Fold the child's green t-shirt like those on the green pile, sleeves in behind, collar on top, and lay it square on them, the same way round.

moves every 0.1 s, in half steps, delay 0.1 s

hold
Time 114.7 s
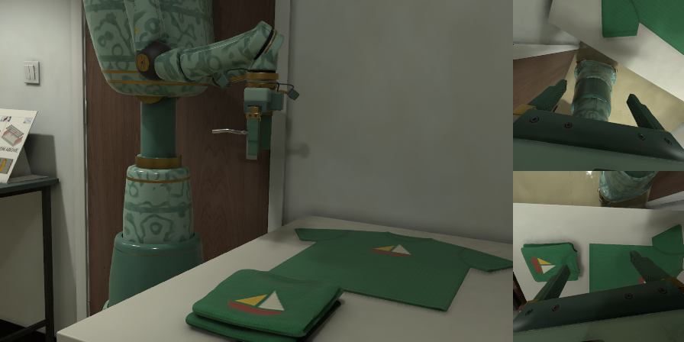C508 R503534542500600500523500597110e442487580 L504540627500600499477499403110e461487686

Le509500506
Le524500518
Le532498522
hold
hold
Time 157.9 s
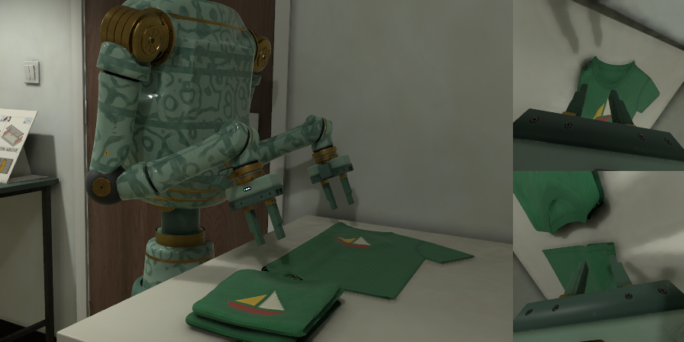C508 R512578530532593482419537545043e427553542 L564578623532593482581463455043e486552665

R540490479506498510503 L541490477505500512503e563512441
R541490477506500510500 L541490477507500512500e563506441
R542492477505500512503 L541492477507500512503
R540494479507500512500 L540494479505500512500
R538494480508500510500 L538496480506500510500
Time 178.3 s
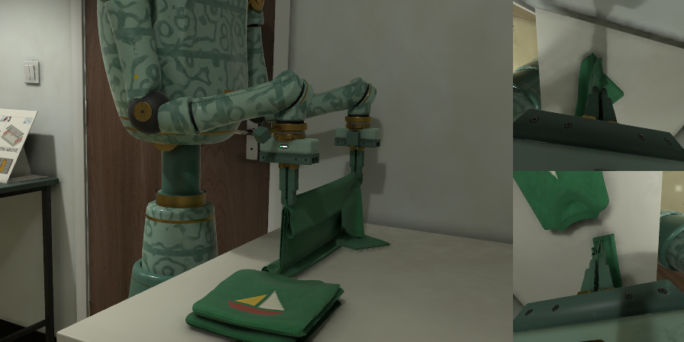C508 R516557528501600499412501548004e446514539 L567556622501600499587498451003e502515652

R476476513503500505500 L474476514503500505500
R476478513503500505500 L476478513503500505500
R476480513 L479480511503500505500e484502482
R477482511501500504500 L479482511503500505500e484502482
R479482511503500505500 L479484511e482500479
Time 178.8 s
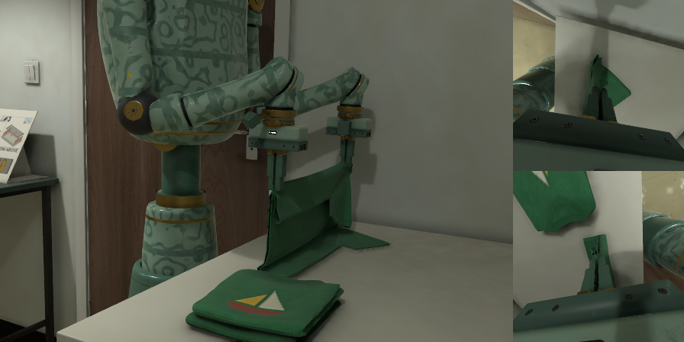C508 R510551532498600501412498548004e442514534 L561551625497600501587503452003e497515647

R484484508 L481486510501500502500e484500482
R486488507501500502500 L486488509503500503500e490500489
R491494504 L491494504
L498498501
hold
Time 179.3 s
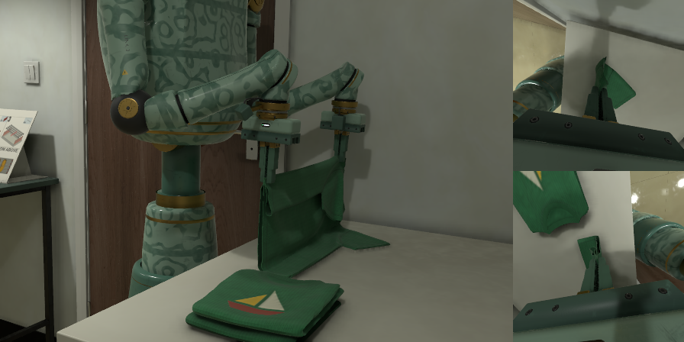C508 R507548533496600502413496548004e440514531 L558548627496600503587505452003e494515645

hold
hold
hold
hold
hold
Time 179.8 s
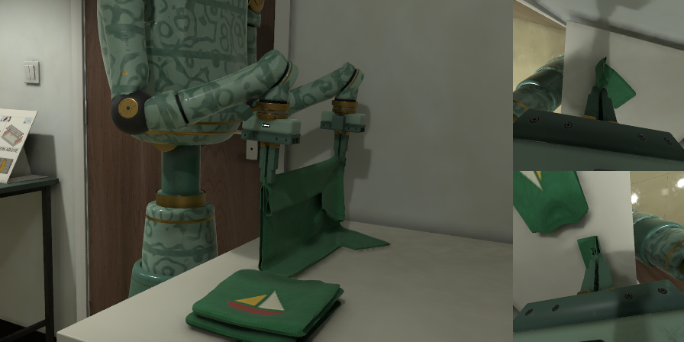C508 R507548533496600502413495548004e440514531 L558548627496600503587505452003e494515645

hold
hold
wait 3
R495504503 L496504501
R493508504 L493508502500500502500
R492510506 L491510504
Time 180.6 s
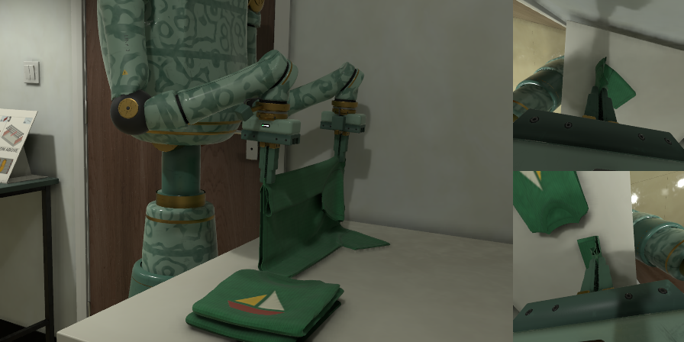C508 R507549533496600502413495548004e439514532 L557549627496600503587505452003e494516646

R493512504501500502500 L493512504
R495514503 L495514503
R498516501 L498516500
R502518500 L504518499500500502500
R507518498 L507518496
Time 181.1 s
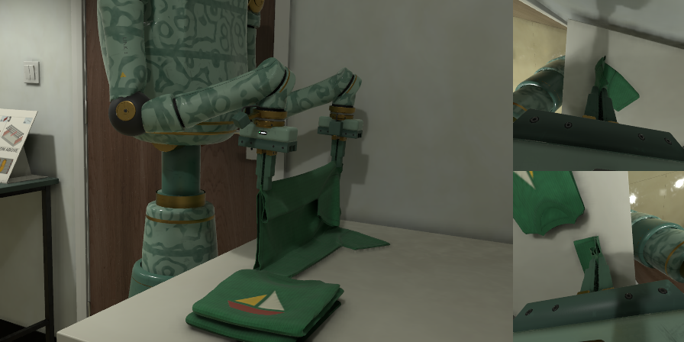C508 R505553534495600503413494548004e438515536 L556553628495600503587506452003e494516651

R510518494501500502500 L512516495
R512516493 L514516493501500502500
R516512492501500502500 L514512491
R519510490 L516508492e524498504
R519508488 L521508491501500502500e528496503
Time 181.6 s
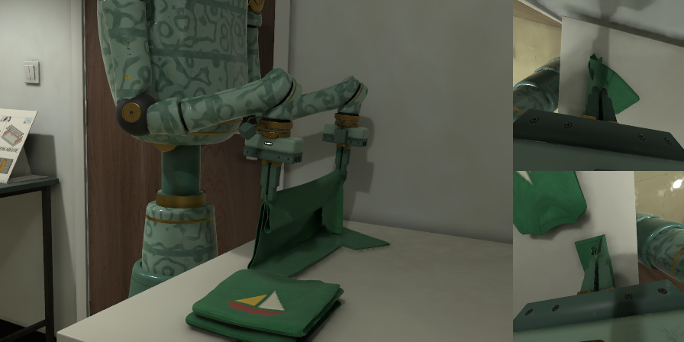C508 R509558532493600504413492548004e443515538 L560557626493600503587508452003e499515652

R521506489501500502500 L521508489
R521506489e527494490 L522506487501500502500
R522508487501500502500 L521508489
R519512488 L519510490501500502500
R516512492501500502500 L516512492501500502500
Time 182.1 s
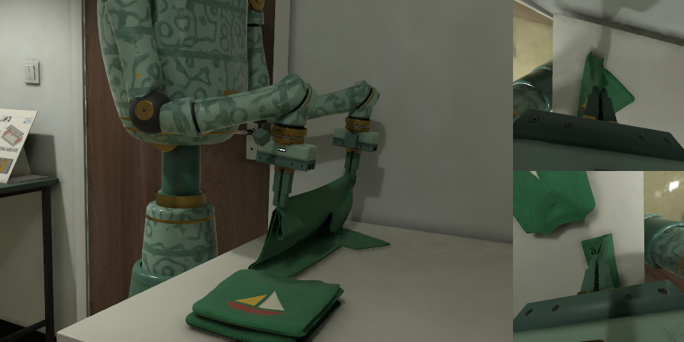C508 R515560529491599505413489548004e450513537 L566560622491599505587511452003e507514650

R514514493501500504500 L514516493501500502500
R514516491501500504500 L514516491501500504500
R512520493501500502500 L512518493501502504500
R512520495501500502500 L512520495501502502500
R512520495501500502500 L512520495501500502500
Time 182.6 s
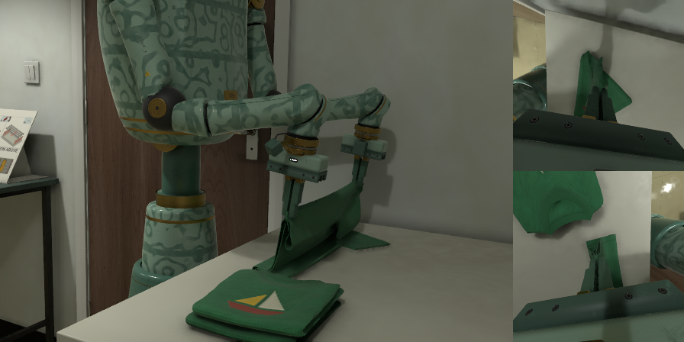C508 R519565527487599507413485548004e456512538 L570565620487599506586514452003e513512649

R512518495501500502500 L510518494501500502500
R510518494501500502500 L510518494503500503500
R508518494501500504500 L510516494501500504500
R510516494 L509516496501500504500
R509514496501500502500 L509514498
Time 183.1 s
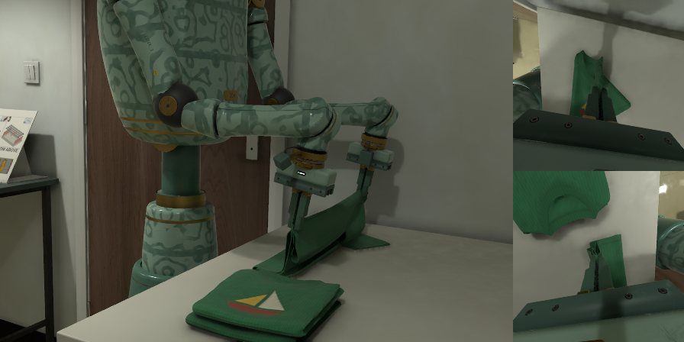C508 R522571525484598509414482548004e462509539 L573570618484598508586518452003e519510647

R507512498 L507512498501500502500
R505512497501500502500 L505512495
R505512497 L505512497501500502500
R505508497 L504508499
R502504499500500500500 L502504499
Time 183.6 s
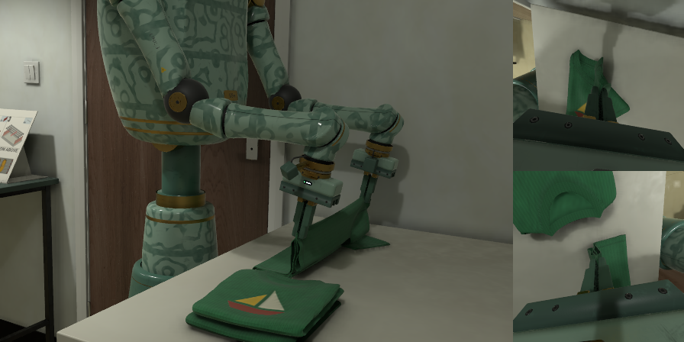C508 R524575524482598510414479547004e466508539 L575574617482598510586521453003e522509646

hold
hold
hold
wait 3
R505506495 L505504497
R510512492 L512512495
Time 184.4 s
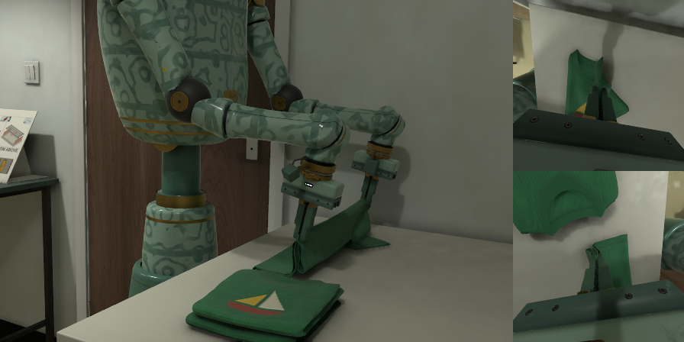C508 R524575524482598510414479547004e467507539 L575575617482598509586521453003e523508646

R514512491 L516516494
R519514490 L518514492
R521514489 L519512490500500498500
R519512488499498498500 L519512490
R517508490 L519508490499500498500
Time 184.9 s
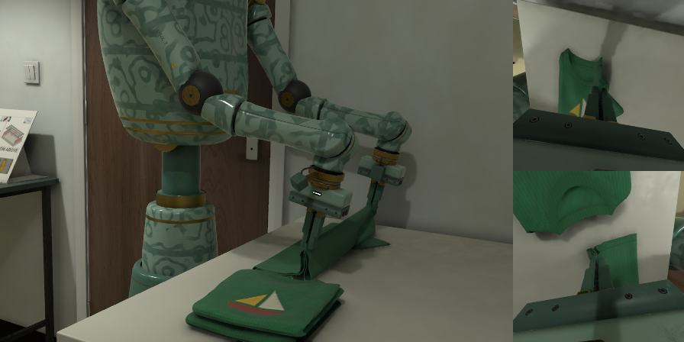C508 R529579521482598510414479547004e474502537 L580579615482598510586521453003e529504642

R516506494499500498500 L516504494
R509502496 L509502498500500498500
hold
hold
hold
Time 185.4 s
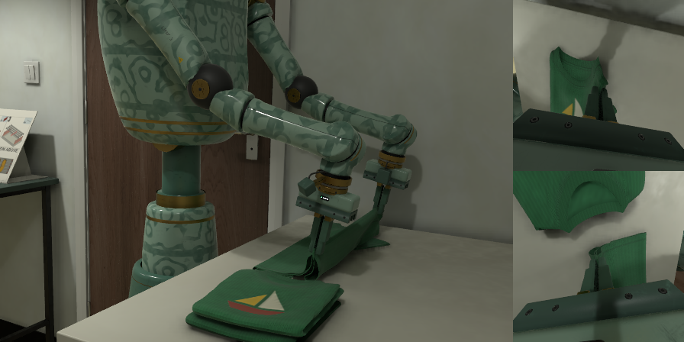C508 R532580520483598509414481547004e477501537 L583580613483598509586519453003e532503641

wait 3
R500498500
L498498500
R500498500e495510495 Le499508504
Re491522496 Le499518506
Re488530499 L500498500e495526505
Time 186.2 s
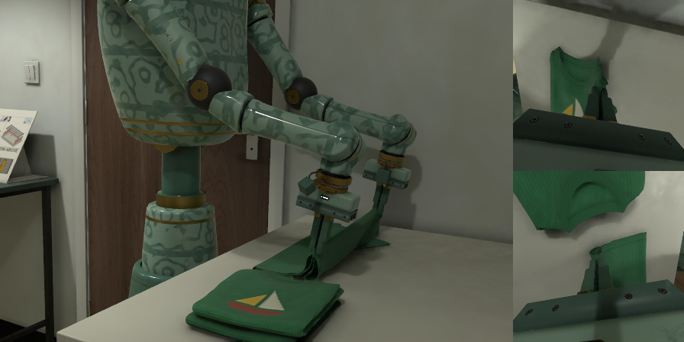C508 R532580520483598509414481547004e476503536 L582580613484598509586519453003e531505642

R498498500e488532499 Le494530501
Re488536497 Le492534500
Re489540495 L498498500e492538500
Re489544493 Le492542498
Re490546489 Le493544494
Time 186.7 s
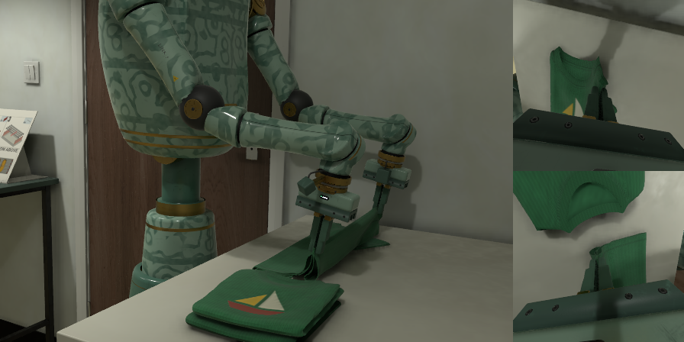C508 R532580520483598509414481547004e473514535 L582580613484598509586519453003e529515643

Re491546486 Le494546492
R500498500e494546484 Le493546488
Re494544482 Le494544484
Re496542481 Le494542482
Re497540477 L499500498e495542478
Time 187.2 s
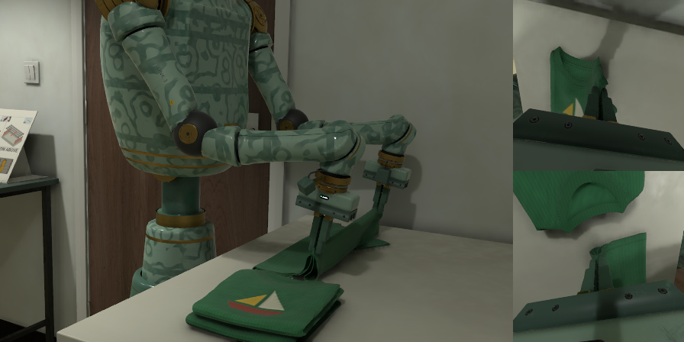C508 R532580520483598509414481547004e470526531 L582580613484598509586519453003e526528639

Re498540473 Le494542474
Re499538469 Le493542468
Re500536467 Le493538459
R498500500e500532467 Le494532455
Re501526469 L500500500e493524451
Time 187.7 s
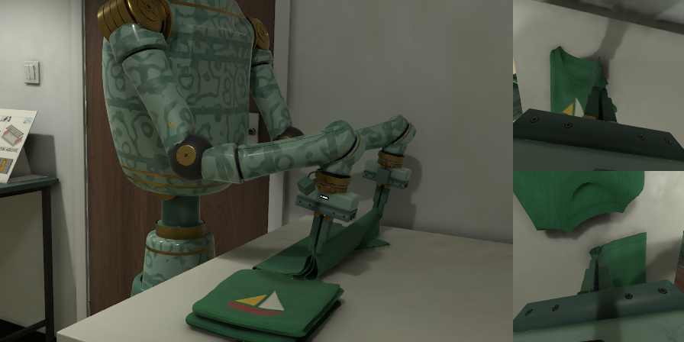C508 R532580519483598509414481547004e470537523 L582580613484598509586519453003e524539630

R500500502e502520474 Le491514442
Re503516478 Le492508447
R498502500 Le494504464
hold
Le500502490
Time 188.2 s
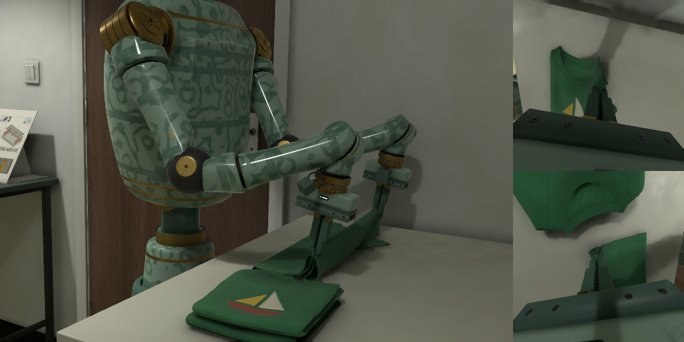C508 R532580520483598509414481547004e470541518 L583580613484598509586519453003e522542619

hold
hold
hold
hold
hold
R500500500 L500502500500500502500
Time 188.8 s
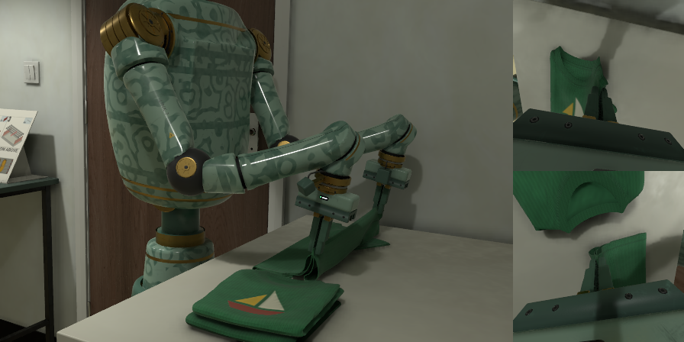C508 R532580520483598509414481547004e470541517 L583580613484598510586519453003e522542618

R505502497500500502500 L502504499
R509504496501500502500 L507504496501500502500
R512506495501500502500 L512506495501500504500
R514508493501502504500 L514508493501500504500e519490496
R514508491503502505500 L514510493503500505500
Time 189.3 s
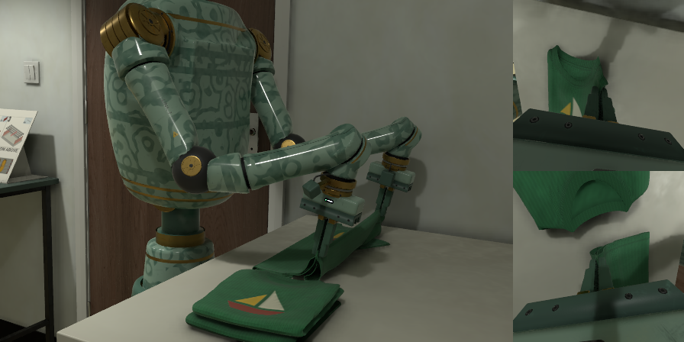C508 R534582518481598510415478547004e474540518 L585582612480598510585522453003e526540618

R514510491503500505500 L514510491503500505500
R516512492503500505500 L516510492503500505500
R516512492501500504500 L516514492503500505500
R516512492501500504500 L516514492501500504500
R516514492503500505500 L514514491501500504500
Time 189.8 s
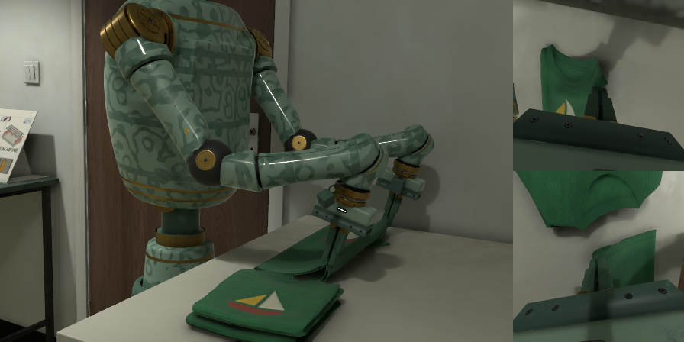C508 R539585516476596513416472547004e481536521 L589585609475596513584528454003e533537620

R514514491503500505500 L516514494503500505500
R514514491503500505500 L514514493503500505500
R514514491501500504500 L514514493501500504500
R514514495501500504500 L512514495501500504500
R510514494501500504500 L510514494503500505500
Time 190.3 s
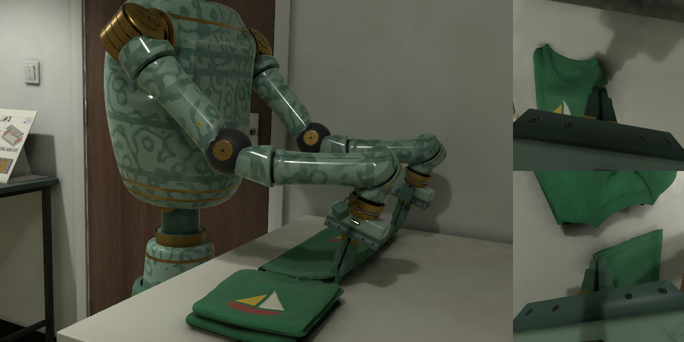C508 R543590514471594516418467546004e490530524 L593590607471594515583533454003e541533623

R508514494501500502500 L510512494
R507512496501500502500 L509512496501500502500
R507508498501500502500 L507510498501500502500
R504504499 L504504499
hold
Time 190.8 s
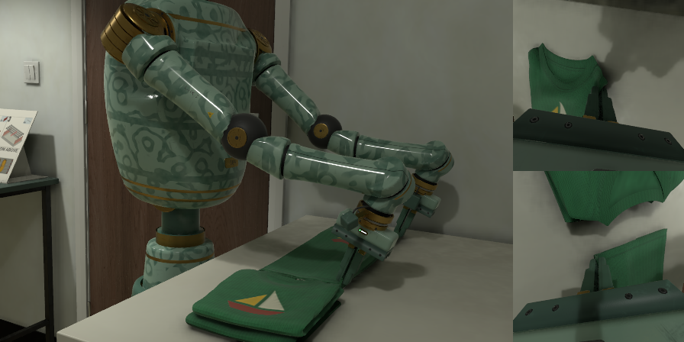C508 R545593513468593518419464545004e495523524 L596593606469593517582536455003e547528624

hold
hold
hold
R496498501500500500504 L496498501500500502510
R493496502500500500508 L493496502500500502508
R493496502 L493494502
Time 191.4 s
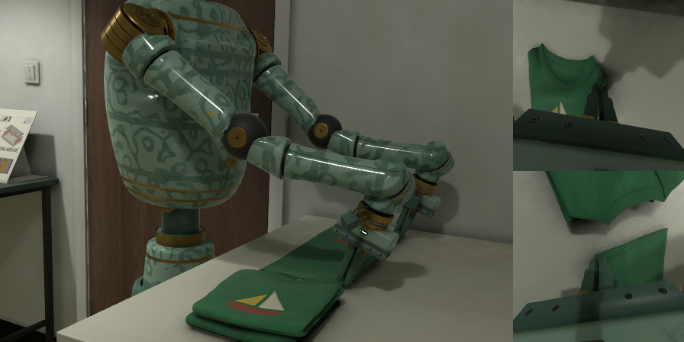C508 R544592513468593517418464545012e494525524 L595593606468593517582536455013e547528624

R493498502500500500506 L495496503500500500506
L495498503
hold
L498498500502502500500
hold
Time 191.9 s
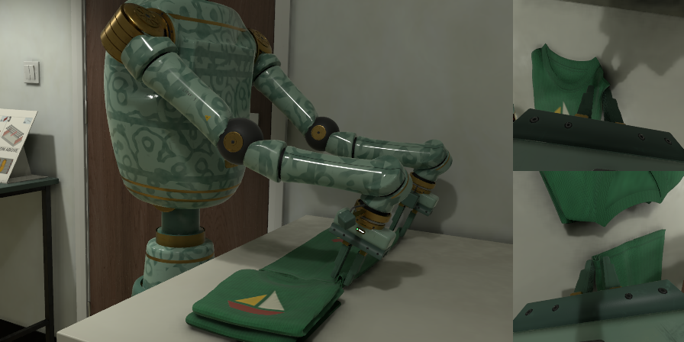C508 R544592513469593517418464545018e493526525 L594592607468593517582536455018e545529623

hold
R500498500500500500503 L500498500499500498503
R502496499497500495500 L504498499497500495500
R507494496496500493500 L507496498498500493500
R510494494496500493500 L512492495496500493500
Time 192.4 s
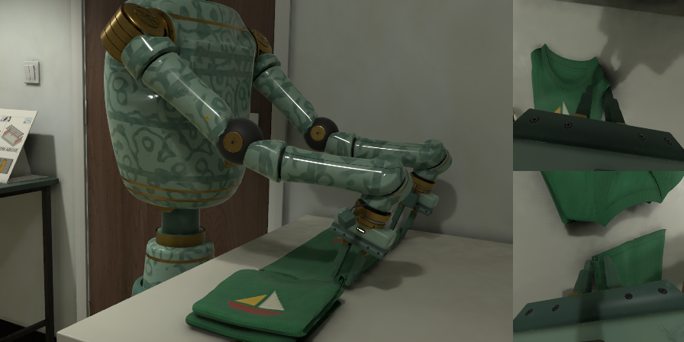C508 R544592513471594516418466546021e492527525 L595592606470594516582534454021e544530624

R516492492496500493500 L514492491496500493500
R514490493496500493500 L514490493496498493500
R512488495496500491504 L512488495496500493504
R505486495495500488500 L505486495495500488500
R503482497493500486505 L503484497493500486503
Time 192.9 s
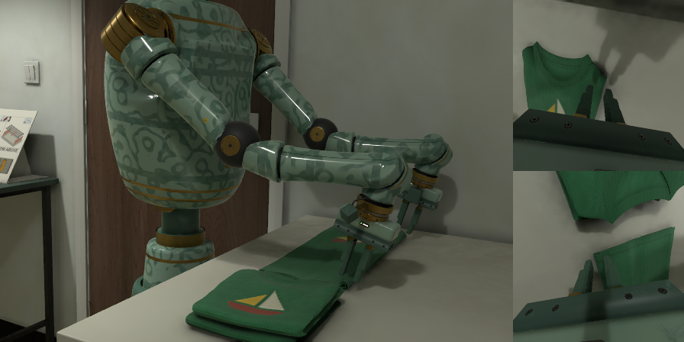C508 R548589511478597512415475547025e490530525 L599589604477597512584526453025e543532624

R500478500493500486500e470526497 L500478500493500486500e475524508
R500474502493500486500e470524495 L500474500491500486500
R500472502491500486500e472522497 L500472500491500486500
R500472502493500488500 L498470500493500488500
R498482500496500493500 L500480502496500493500
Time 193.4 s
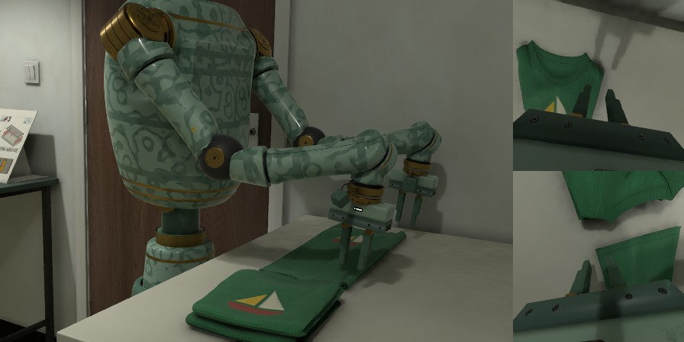C508 R548582511492600504413491548028e482536525 L599582604491600504587510452028e536538625

R498494500499500498503 L500494500499500498503
hold
hold
hold
hold
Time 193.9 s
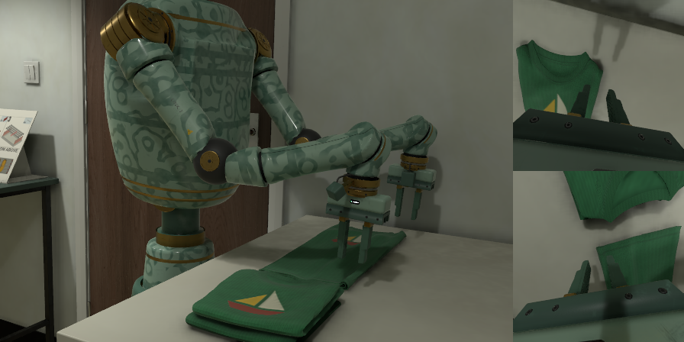C508 R548581511494600503413493548031e482536525 L599581604493600503587507452031e535538625

R504496507500494498500 L489496502500506498500
R507494514499486498500 L479494501499514496503
R508494516499484498503 L473494500499516494500
R510494519499484498505 L471494501499518494505
R509494521499480498500 L469494499498520493500
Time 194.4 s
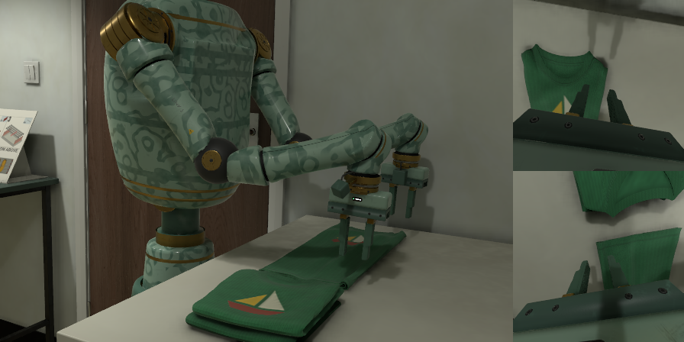C508 R550580514495600502408495538036e483536526 L594579604498600503581503442036e528542625

R511492521499478496500 L466494498498522493500
R511492523499478496500 L463494499498524493500
R510494527499478498504 L462494497498526493505
R512496528497476497500 L462494497498526491500
R514496528497474495503 L460496495498526491503e463520526
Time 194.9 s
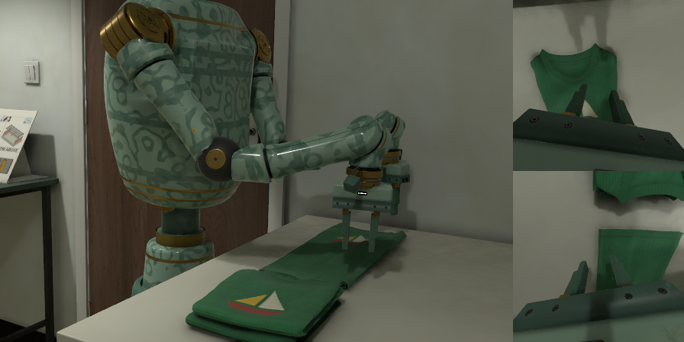C508 R554578521498600499401498517040e484536528 L584578604507600500565496424041e517548628

R513496530499472496500 L460496495498528491500e466518531
R513496530499472496503 L461498493498530491503e466516531
R513496530499472496500 L459498490498530491500e467514535
R515496532497472495503 L458498488498530491503e470512540
R515496530497472495500 L462498489496530491500
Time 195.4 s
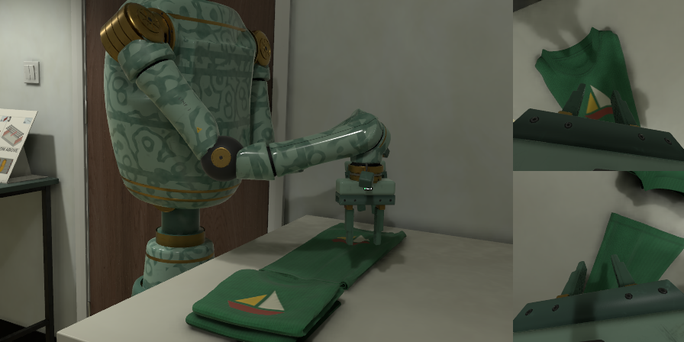C508 R558578529503600497401502490049e485536532 L572577601515599495540489409050e507552638

R515498532497470495500 L462500487496530491500
R513500532499470496500e504498507 L461502482500530492500
R513500532497470497504e507496506 L461502480504528493503
R513500530497472497500e508494510 L463502481503526495500
R513502532496472499500e509494513 L463504481503526495500
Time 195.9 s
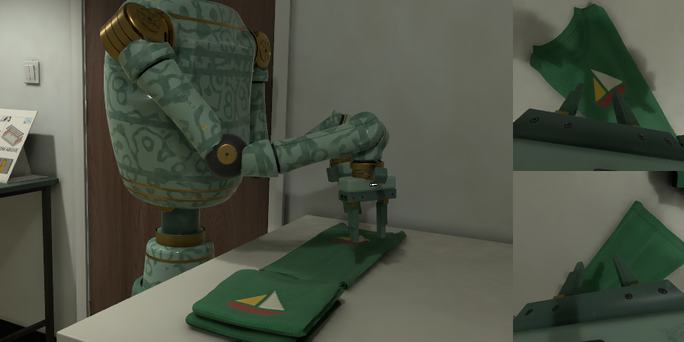C508 R562578538507600496408505462053e487535534 L562577597521597490513487402053e503553648

R512504534496472499500 L464506479504526493500
R513506532496472499500 L466506478504526493500
R513506530496472499500 L465508475504526493500
R511506531498474500503 L465510475506524493504
R510508529499474498500 L468510478505524495500
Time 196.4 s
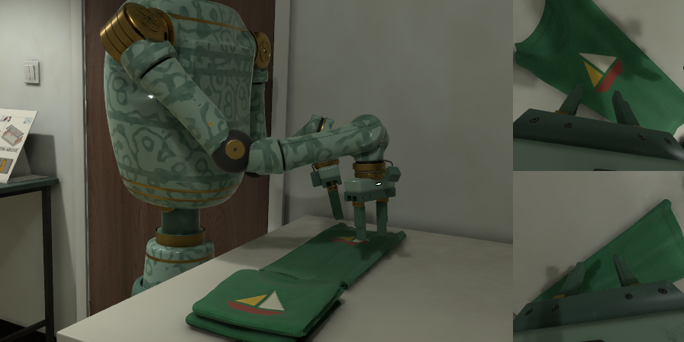C508 R565580547508600495421503438055e490533539 L552579590526596489487492401056e502554653

R510508529497474497500 L471510477503524495500
R510510527496476499500 L471510475503522495500e513498513
R510508527496478499500 L473510475503520495500
R508508527498478500500 L475512476503520495500
R507510522498480500503 L475510476501520494503
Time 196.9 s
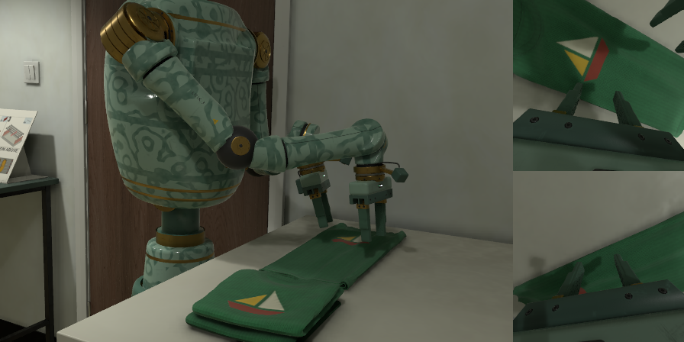C508 R568582554511599494438502422056e492531544 L544582583528595487466497406057e504553655

R507508520498482500500 L477510476501518496500
R507508520498482500500 L480510479503516497500
R506508518498484500500e506496501 L484508482503514497500
R505506515499486498500e505496495 L485506484501512496500
R502504509 L492504490
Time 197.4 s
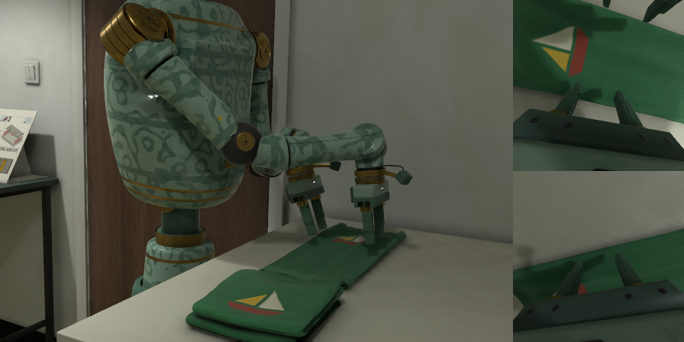C508 R570585559512599494451500413059e493530545 L539585578530594484453500412060e506553654

R499500504500498500500 L499500498500502500500
hold
hold
hold
R500504500 L500504502
R500508502 L500508502
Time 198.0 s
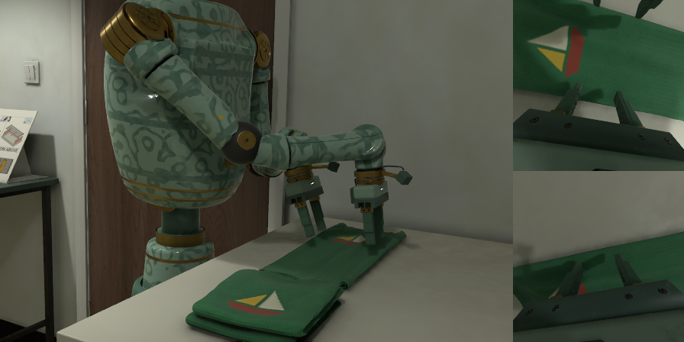C508 R570585560512599494452500412059e494529546 L539585577530594484452500412060e506553654

R499510504e503498497 L500510502
R501510504e503498495 L500508502
R501510502e502498499 L500508502
R500510502e500498500 L500508502
R499508504e500498500 L500508502
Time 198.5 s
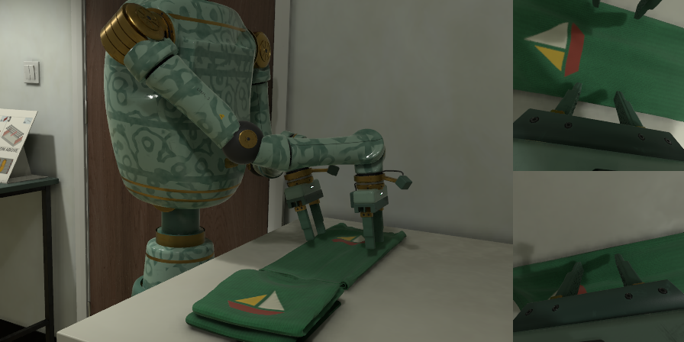C508 R570588561512599494452500412059e494529545 L539588578530594484452500412060e507553656

R499510504e501498502 L500510502
R501510502e501498502 L500510502
R501510502e502498500 L501508504
R499510504e502498500 L499508504
R499510504e501498502 L500508502
